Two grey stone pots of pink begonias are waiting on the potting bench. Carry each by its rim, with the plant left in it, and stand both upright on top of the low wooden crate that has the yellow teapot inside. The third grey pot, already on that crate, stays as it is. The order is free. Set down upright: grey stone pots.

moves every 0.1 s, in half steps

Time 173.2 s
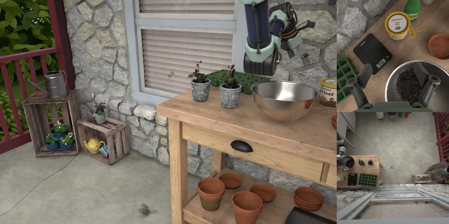C523 R637568548551584518519509402096e572550477

hold
B497502500
B489507498
B478513496
B468520495
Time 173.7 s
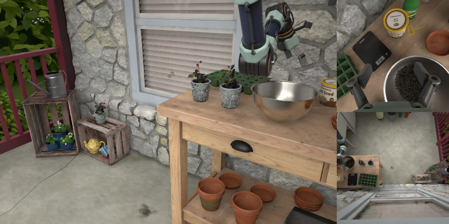C523 R631568545551584517518509402096e568550475

B458526493
B452530492
B447532491
B445533491
B447533491
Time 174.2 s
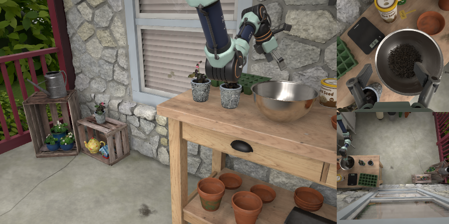C523 R604568531551584516515509402096e540550464

B450532492
B454529493
B461524494
B470518495
B479513496
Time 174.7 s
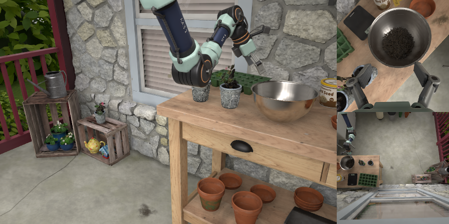C523 R582568521552584514513509401096e515550455

B490506498
hold
hold
hold
hold
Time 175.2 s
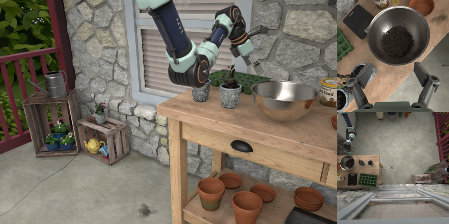C523 R581568520552584514512509401096e512550454

R498502507503494507492
R497506512505490516479
R495510517506486521500
R493510521509482524471
R492510522512480524500
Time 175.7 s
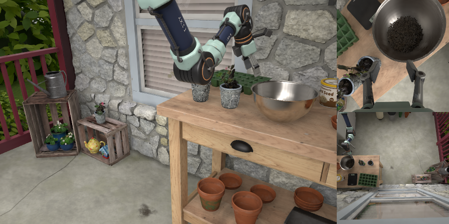C523 R580570524538590523521516403066e516548454

R493512523512478524481
R493514523513478523500
R495514522512478521474
R493518521513476520500
R495520522515476519483
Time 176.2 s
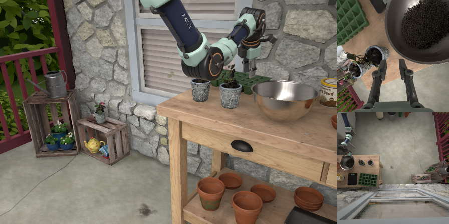C523 R578574530510592539536533413028e522545454

R495526522514476517500
R496528521514474514500
R498528517512476508500
R499526511508480504500
R499516508506488501500
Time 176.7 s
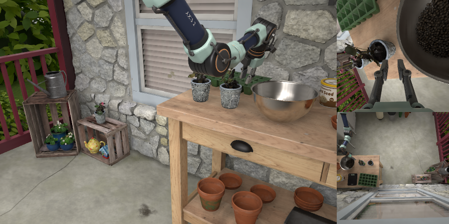C523 R577581535493588547549545425023e527542454

R500506503
hold
hold
R496516514
R491532527
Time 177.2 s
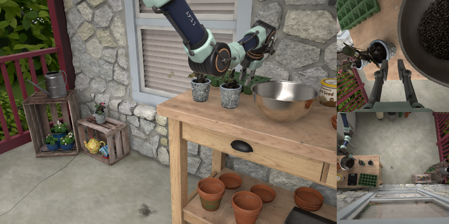C523 R577583536492587548550545426023e527542455

R487542536
R488542533
R490536529
R492526522
R496514511
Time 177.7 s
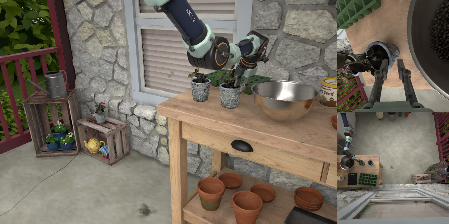C523 R574594545492587548550545426023e527539460

hold
hold
hold
R501502502
R501504504
R501506507500500503500
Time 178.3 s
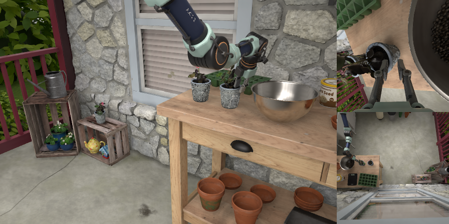C523 R574594545492587548550545426023e527538460

R499506508
R499508506
R498510504
R499510506
R499508506498500497500
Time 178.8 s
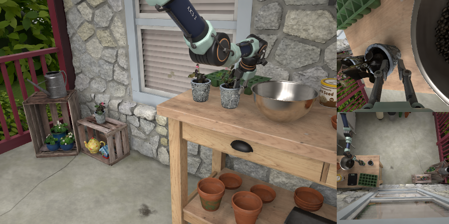C523 R574597547491587548550546426023e528536462

R500508503493500495500
R498506504489500493500
R499502506487500490492
R498498507484500490500
R495496507484500490500
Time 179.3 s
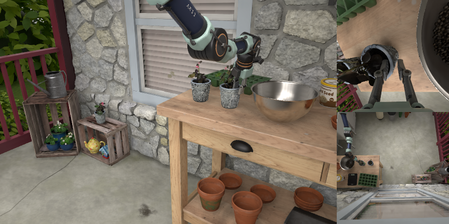C523 R573597548498592538553533422023e527534466

R497496505488500492500
hold
hold
R500500497500500500483
hold
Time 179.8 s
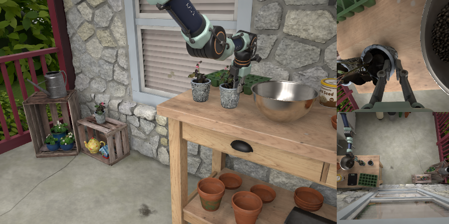C523 R573597549501594535554528421012e526532468

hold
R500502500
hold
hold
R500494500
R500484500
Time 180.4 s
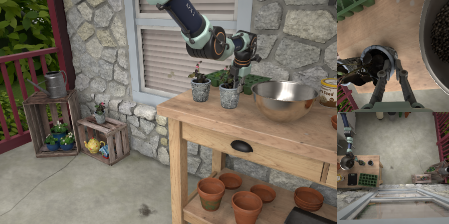C523 R573597548501594534554528420012e526533468

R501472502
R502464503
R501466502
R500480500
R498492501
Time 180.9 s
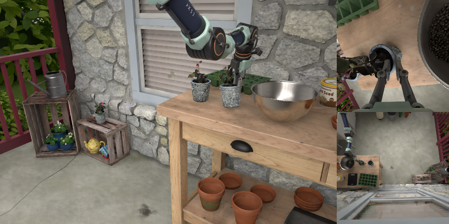C523 R573590549501594534554528421012e526533467

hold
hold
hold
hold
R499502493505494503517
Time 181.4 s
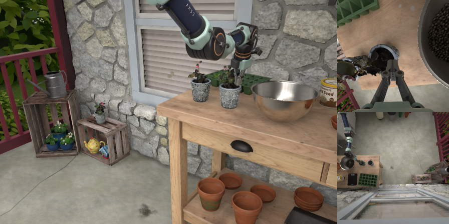C523 R573589549501594535554529421000e526533467

R499504486511488507524
R503506482515490509500
R509508485516496510500
R510512490514500512500
R505514496510500510500
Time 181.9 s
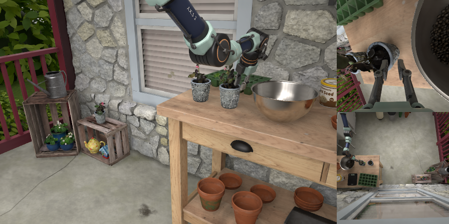C523 R574591545491589545555542428024e528537461

R500512503507500505500
R498510504
R500506503
hold
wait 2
R500504503
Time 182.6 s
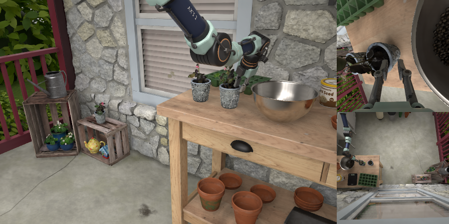C523 R574594546489587548554546430024e529536461

R499508506
R499510506
R499510506
R499508506
R498508504
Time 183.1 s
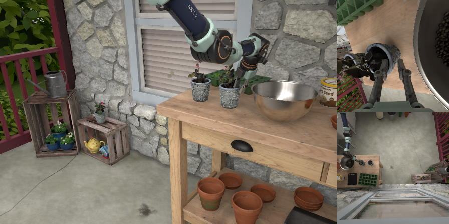C523 R574596547489587548554546429024e530535463

R498510504499500498500
R499510506496500495500
R499506506492500493500
R498502504488500492500
R497500505484500490491
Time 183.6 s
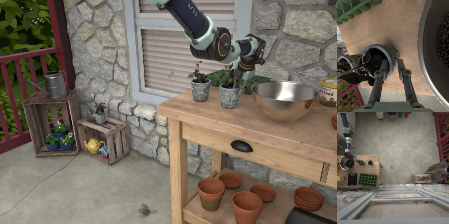C523 R574598548493590543556539427024e529533465

R495498507483500488500
R497496505487500490500
R498498501493500495500
hold
hold
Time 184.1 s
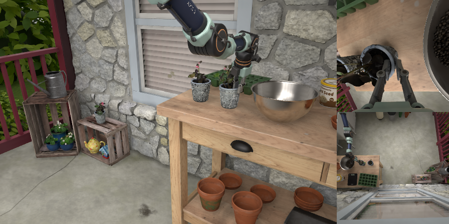C523 R573597549499594535559529424015e528531469

R500500500500500500485
hold
hold
hold
hold
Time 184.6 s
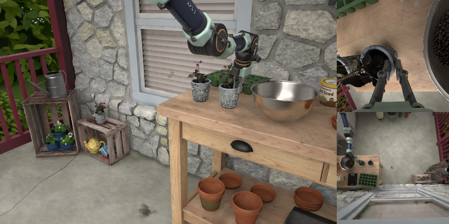C523 R573597549499594534559528424012e528531469

hold
R500496500
R500492500
R501488502
R501484504
R501484502
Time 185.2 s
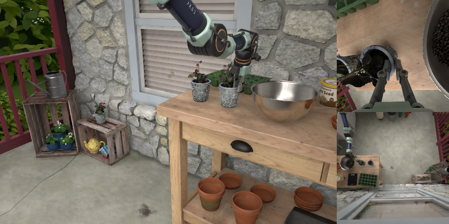C523 R573596549500594534559528424012e527531469

R500488500
R501490502
R501492502
hold
hold
hold
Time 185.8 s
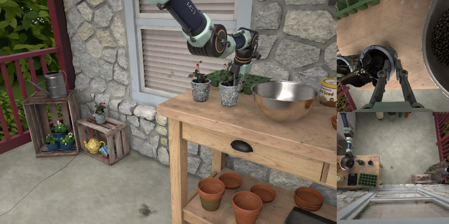C523 R573594549500594534559528424012e527531469

R500496500504500502500
R500490500
R500478500
R497464500
R488456494
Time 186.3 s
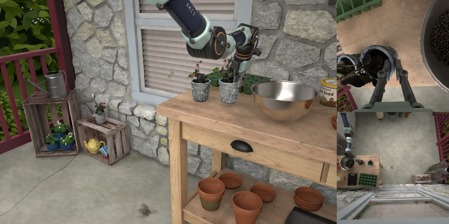C523 R572589548499594535559529424012e527533467

R472454484
R453456473
R434464463
R421470456
R412474450
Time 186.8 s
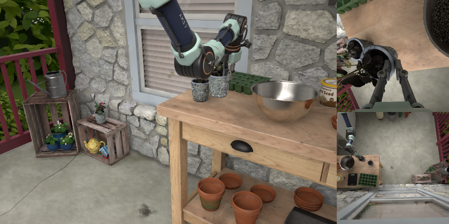C523 R559580540500594535559529424012e517545459

R410476449
R407478451
R404478457
R403478475
R399478496
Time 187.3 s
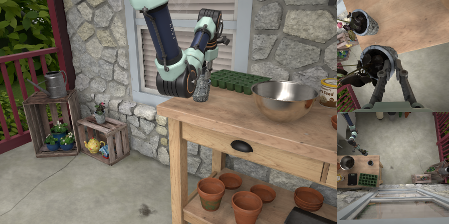C523 R534574528500594535559529424012e503556448

R402478522
R409482547502500503500
R420482569
R431486583
R446490589
